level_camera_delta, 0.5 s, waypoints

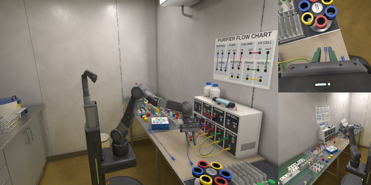R 297 547 893, 4 87 -49, -100 0 -8, 26. Base. Camera 683, -1 23 97, 100 4 0

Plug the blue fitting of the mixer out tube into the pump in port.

R499619495500506499500 B500500500
